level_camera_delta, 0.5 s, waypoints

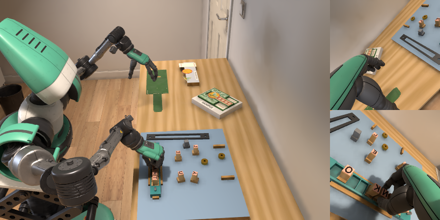R -65 838 846, 2 100 -1, 100 -2 3, 6, tips 15 32 124, 16 60 125, 7 45 62, -10 42 56, -22 42 51. L -127 668 1246, 1 100 0, -98 0 21, 96, tips 15 12 123, 21 -106 124, 4 -106 125, -13 -107 122, -28 -104 102. Base. Camera 899, -2 56 83, 100 3 0

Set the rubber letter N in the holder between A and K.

R499500500500500500507t500494500i499506500m500499501r500499501l501499500 L500500500 B500500500
